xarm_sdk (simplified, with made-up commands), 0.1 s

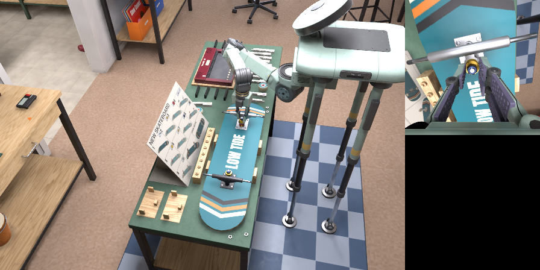R 434 187 128, 0 0 -100, -98 22 0, 23. Base. Camera 241 1451 1346, 21 -66 -72, -97 -24 -7
arm.set_servo_cartesian([433.8, 187.2, 127.6, 179.8, -0.3, -102.4])
arm.set_gripper_position(160)
base.move(0.0, 0.0, 0.0)

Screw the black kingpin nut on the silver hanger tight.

arm.set_servo_cartesian([434.2, 188.3, 126.1, 179.8, 0.0, -90.7])
base.move(0.0, 0.1, 0.0)
